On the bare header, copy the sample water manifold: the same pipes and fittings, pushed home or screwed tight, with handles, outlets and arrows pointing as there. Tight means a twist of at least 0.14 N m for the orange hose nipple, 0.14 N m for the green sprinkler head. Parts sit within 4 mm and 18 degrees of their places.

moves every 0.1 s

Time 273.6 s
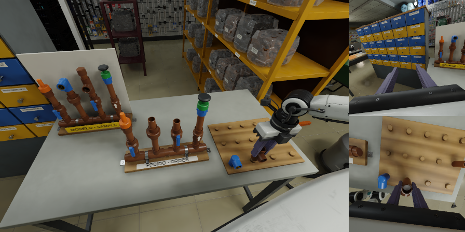C545 R581640331499600500598501519032e627544278 L350596258441520578580500560062e437602151 E476545

hold
hold
R500492500
R499481500
R497467500e502503491
R494455501e502505493
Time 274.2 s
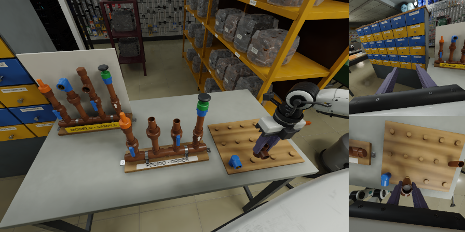C545 R580634331499600500598501519032e628544275 L350596258441520578580500560062e437602151 E476545

R489450501
R485449500
R480450501
R476452502
R472454502
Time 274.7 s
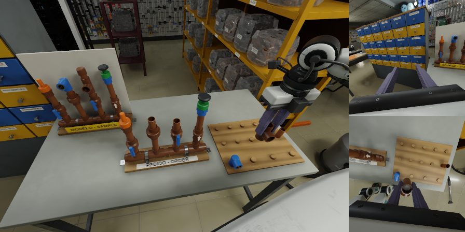C545 R571603331499600501598500519032e626543280 L350596258441520578580500560062e437602151 E476545

R468456502
R465459503
R462461503e477481535
R460464503e474477534
R458466503e471475532
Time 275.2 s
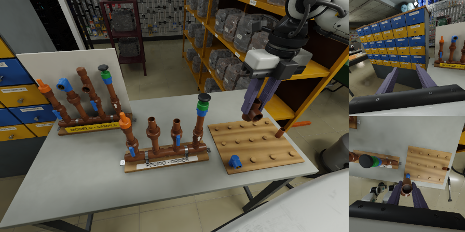C545 R551580332500600500598500519032e615534298 L350596258441520578580500560062e437603151 E476545

R456469503
R455470504
R453473504
R451477504
R449483504
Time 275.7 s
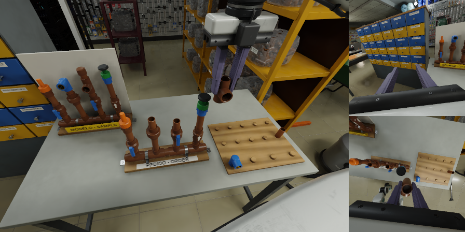C545 R525564334500600500598500519032e593521313 L350596258441520578580500560062e437603151 E476545

R449491504
R452506504e461490514
R458521504
R469536503
R480545502
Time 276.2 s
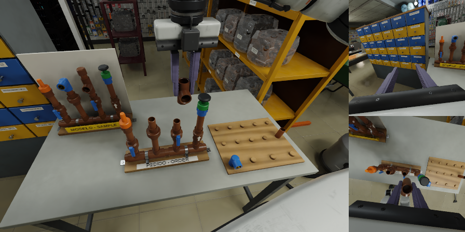C545 R501571335500600500598500519032e573518321 L350596258441520578580500560062e437602151 E476545

R491543501
R497535500
R499524500
R500514500
R501506500
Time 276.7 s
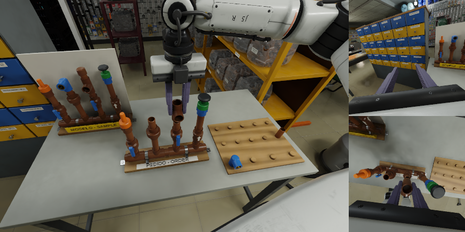C545 R498588335499600500598501519032e572525323 L350596258441520578580500560062e437602151 E476545

hold
hold
hold
R499502504500501499500
R499506506
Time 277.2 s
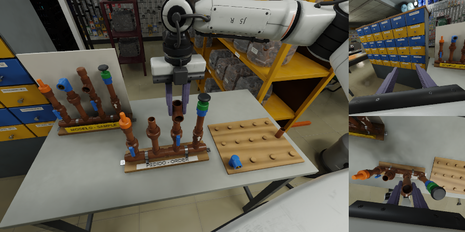C545 R498589336500600500598500518032e572526323 L350596258441520578580500560062e437602151 E476545

R500509504
R500510502
R500511501
R500512500
R500512500
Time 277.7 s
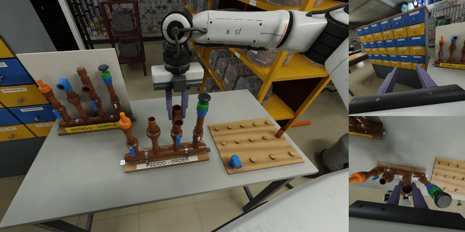C545 R498595337500600500598500518032e571528324 L350596258441520578580500560062e437602151 E476545

R500510500
R500506500
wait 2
R500502500500500500510
R500500500500500500522
hold
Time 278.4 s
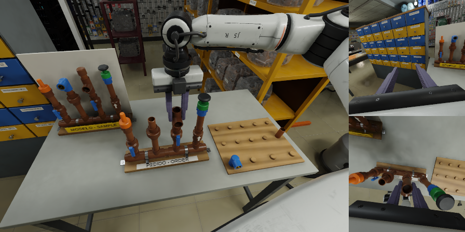C545 R498596337500600500598500518032e571529324 L350596258441520578580500560062e437602151 E476545

hold
hold
hold
hold
R500491500
R501481500e500489498
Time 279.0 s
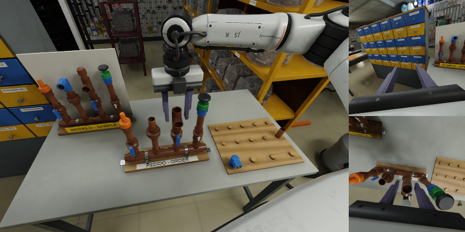C545 R498595337500600500598500518054e571529324 L350596258441520578580500560062e437602151 E476545

R501467500e501482496
R502456499
R508451498
R516453496
R529464494
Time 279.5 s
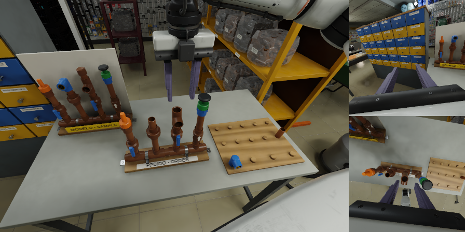C545 R501574337500600501598500518054e574519321 L350596258441520578580500560062e437602151 E476545

R539478492
R547493491
R550506490
R550516490
R548523490
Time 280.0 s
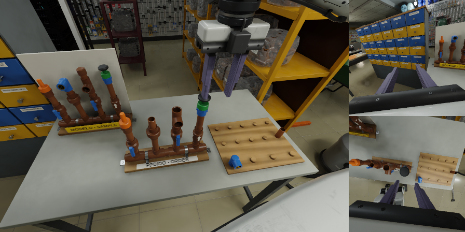C545 R527569332500600501598500518054e597523312 L350596258441520578580500560062e437602151 E476545

R544529491
R540534492
R534540493
R529544494
R525547495
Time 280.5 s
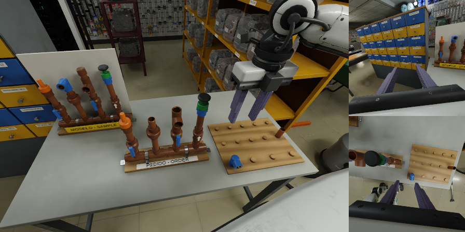C545 R548590328500600500598500518054e615536297 L350596258441520578580500560062e437602151 E476545

R520549496
R516551497
R512552498
R509552499
R507551499
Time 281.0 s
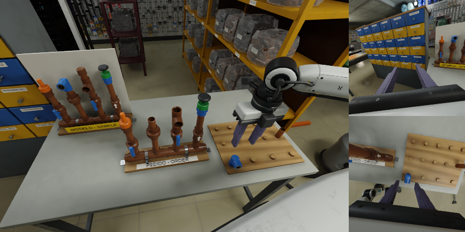C545 R556616326500600500598500518054e621542289 L350596258441520578580500560062e437602151 E476545

R504546499
R502539500
R501526500
R500515500
R500507500
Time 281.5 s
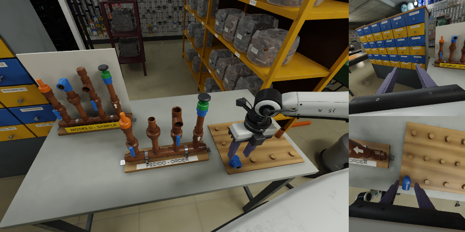C545 R558637326500600500598500518054e619544292 L350596258441520578580500560062e437602151 E476545

hold
hold
R499507501
R499514501
R500521501
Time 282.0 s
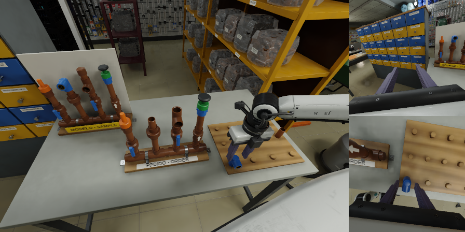C545 R558641326500600500598500518054e619545293 L350596258441520578580500560062e437602151 E476545

R500525501
R500521500500500501500
R500513500
R500506500
hold
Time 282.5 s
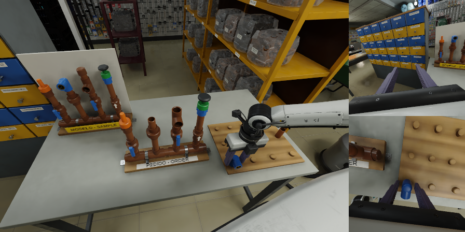C545 R558650327500600500598500518054e616547296 L350596258441520578580500560062e437602151 E476545

hold
R500499500500500500460
R500500500500500500460
R500500500500500500460
hold
R500500500500500500460
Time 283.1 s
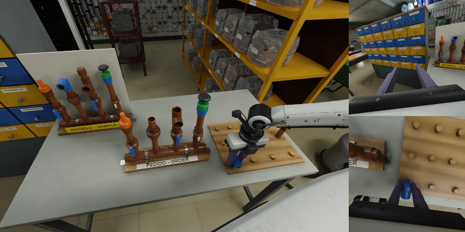C545 R558650327500600500598500518032e617547296 L350596258441520578580500560062e437602151 E476545

hold
R500499500
R500493500
R500486500
R500485500
R500487500
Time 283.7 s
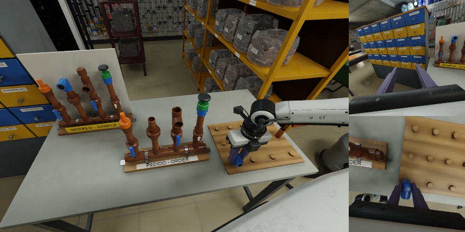C545 R558646327500600500598500518032e618546294 L350596258441520578580500560062e437602151 E476545

hold
R500498500
hold
hold
R500492500
R500483500
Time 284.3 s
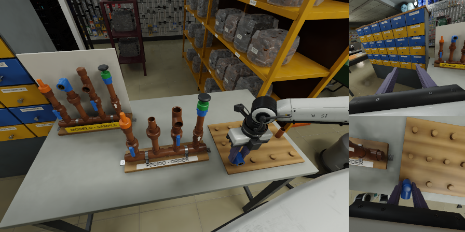C545 R558643326500600500598500518032e619545293 L350596258441520578580500560062e437602151 E476545

R499469500
R498457500
R497451500
R495449500
R493449500
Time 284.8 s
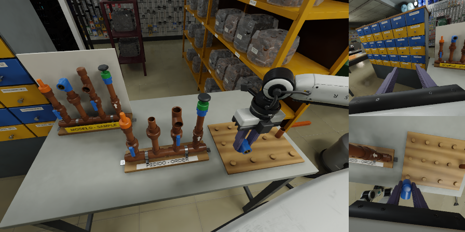C545 R556619327499600501598501518032e621543289 L350596258441520578580500560062e437602151 E476545

R490449500
R487449501
R484450502
R479452502e482485523
R474455502
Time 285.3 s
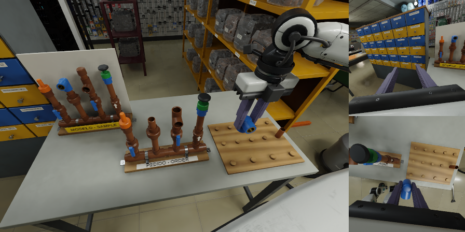C545 R548591327499600500598501518032e616538297 L350596258441520578580500560062e437602151 E476545

R469459503
R464464503
R457471504
R452480504
R450488504
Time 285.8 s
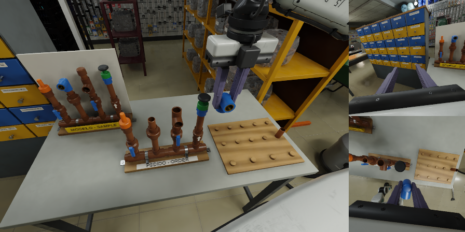C545 R529574328500600500598500518032e596528313 L350596258441520578580500560062e437603151 E476545

R449495504e457485521
R448499504
R448501504
R448505504
R448509505
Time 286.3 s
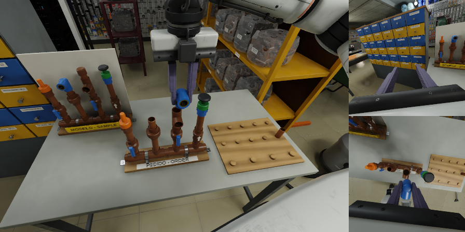C545 R498572330500600500598500518032e570522323 L350596258441520578580500560062e437603151 E476545

R451515505
R457520504
R470524503
R483525503
R493521502
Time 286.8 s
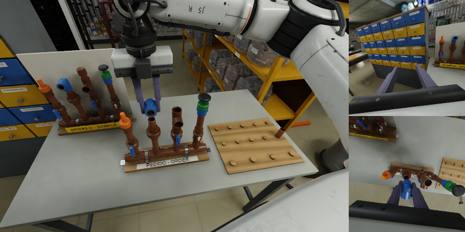C545 R478583331500600500598500518032e552526325 L350596258441520578580500560062e437603151 E476545

R498513501
R500506500
hold
hold
hold
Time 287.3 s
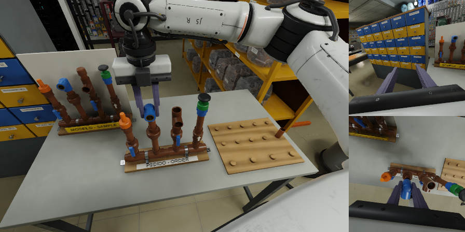C545 R477587331499600500598500518032e552528326 L350596258441520578580500560062e437602151 E476545

R500502503
R500506506500501500500
R500509505
R500510502
R500511501
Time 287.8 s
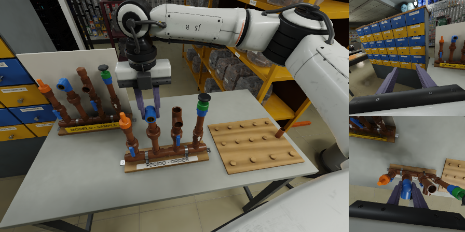C545 R477591333500600500599500517032e552529326 L350596258441520578580500560062e437602151 E476545

R500512500
R500512500
R500511500
R500506500
hold
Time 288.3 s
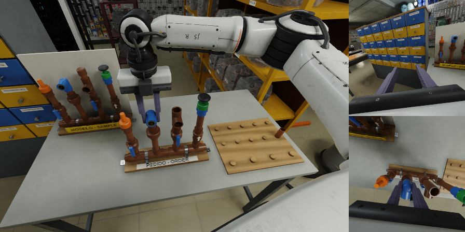C545 R477595334499600500599500517032e552532326 L350596258441520578580500560062e437602151 E476545

hold
R500502500500500499510
R500500500500500499522
R500500500500500500500
hold
hold
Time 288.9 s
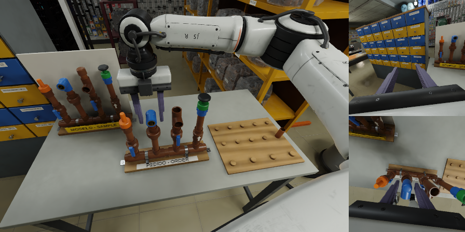C545 R477595333500600500599500517054e552531326 L350596258441520578580500560062e437602151 E476545

hold
hold
R500492500
R500482500
R501468500
R505459501500500500493e501479496
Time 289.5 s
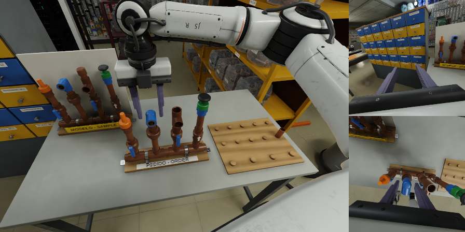C545 R477587333500600500599500517054e552528326 L350596258441520578580500560062e437602151 E476545

R517458503e512478495
R530464505
R541474507
R547484509
R550492510
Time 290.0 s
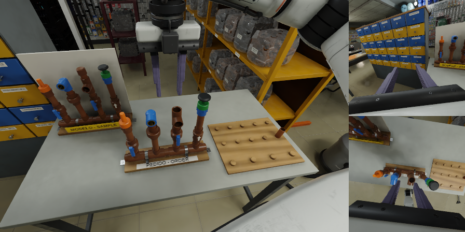C545 R495569337499600501599501517047e567521323 L350596258441520578580500560062e437602151 E476545

R551497510
R551500510
R551502510
R552505510
R552506509
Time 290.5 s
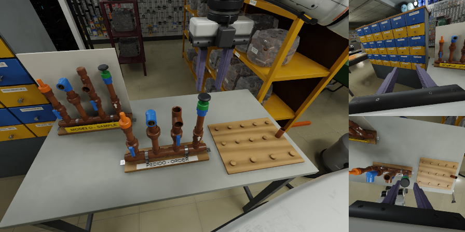C545 R524570343499600501599501517047e590526316 L350596258441520578580500560062e437602151 E476545

R551506509
R551506510e530508480
R551507510e528508479
R551507510e525509479
R551508510
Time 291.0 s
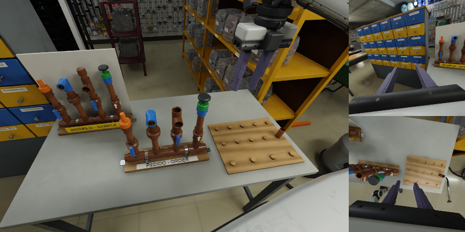C545 R552573349499600500599501517047e608532305 L350596258441520578580500560062e437602151 E476545

R550508510
R550510509500499499500
R550513510
R549515510
R548517509
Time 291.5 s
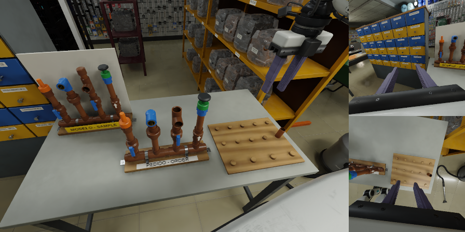C545 R580580355500600500598500518047e617537295 L350596258441520578580500560062e437602151 E476545

R547521509
R546524509
R544527509
R541530508
R537535507
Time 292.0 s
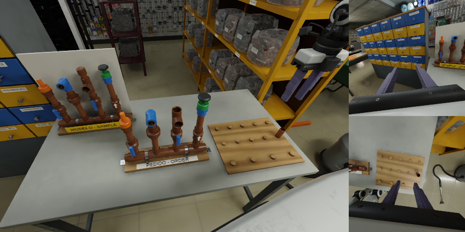C545 R603592360499600500598501518047e622540288 L350596258441520578580500560062e437602151 E476545

R533539507
R529542506
R525545505
R518548504
R513549504
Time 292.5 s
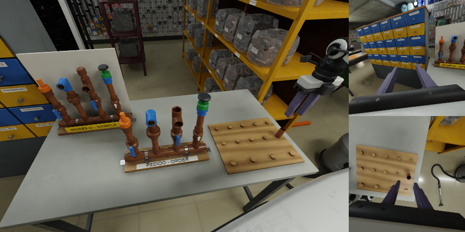C545 R620618363500600500598500518047e621542289 L350596258441520578580500560062e437602151 E476545

R508544503
R504537501
R501525501
R501514501e498500504
R500507500e499498503
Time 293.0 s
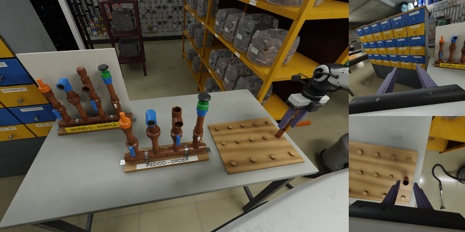C545 R623636364500600500598500518047e619545293 L350596258441520578580500560062e437602151 E476545

R499503500
hold
hold
hold
R499505500
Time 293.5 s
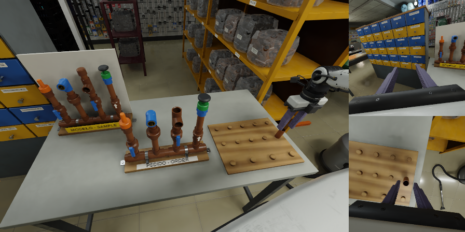C545 R623638364500600500598500518047e619545293 L350596258441520578580500560062e437602151 E476545

R499511499
R499518499
R500522500
R500518501
R500511500
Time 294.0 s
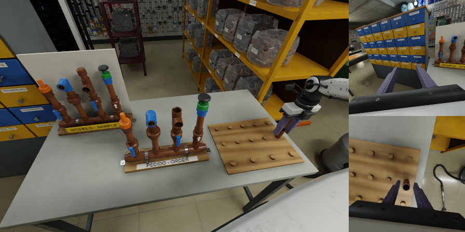C545 R623647364500600500598500518047e616547296 L350596258441520578580500560062e437602151 E476545

R499505500
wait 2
R500500500500500500460
R501500500500500500460
R500500500500500500460
hold
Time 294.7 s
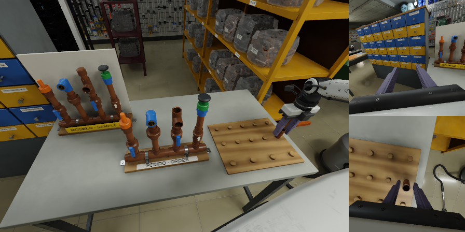C545 R622648364500600500598500518035e616548296 L350596258441520578580500560062e437602151 E476545

R500500500500500500465
hold
R500498500
R500492500
R500487500
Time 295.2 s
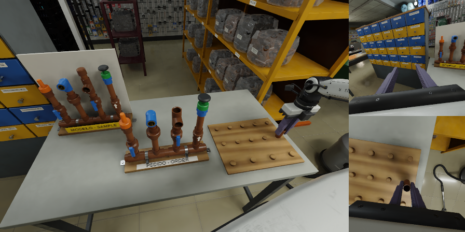C545 R622646364500600500598500518024e616547296 L350596258441520578580500560062e437602151 E476545

R500486500
R500487500
R500493500
R500498500
hold
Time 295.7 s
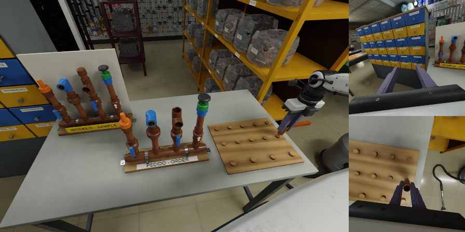C545 R622641364500600500598500518024e618546294 L350596258441520578580500560062e437602151 E476545

hold
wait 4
R499492500
R498482500
R495467499
R491456498
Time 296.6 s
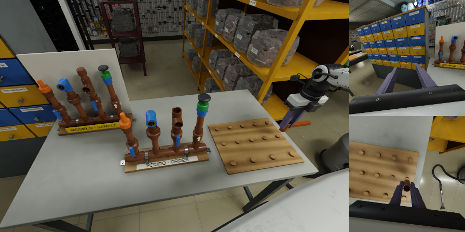C545 R621633364500600501598500518024e620544291 L350596258441520578580500560062e437602151 E476545

R485451496
R479451495
R473454494
R468457493
R464460493
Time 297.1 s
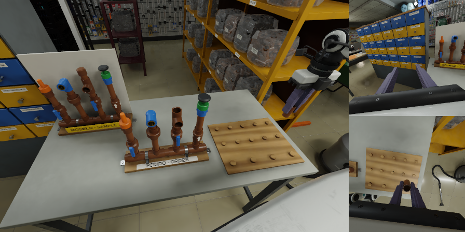C545 R609607361500600501598499518024e623542286 L350596258441520578580500560062e437602151 E476545

R460464492
R457467491
R455470491
R454472491
R453474491e489491516 Le500501500
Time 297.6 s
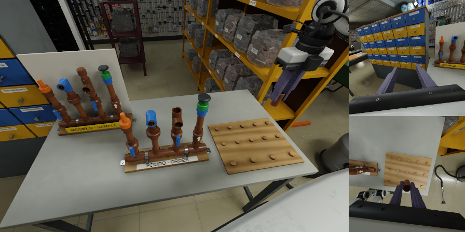C545 R585588356500600501598499518024e620540291 L350596258441520578580500560062e437602151 E476545

R451476491
R451477490
R450481490
R450481490
R450481490
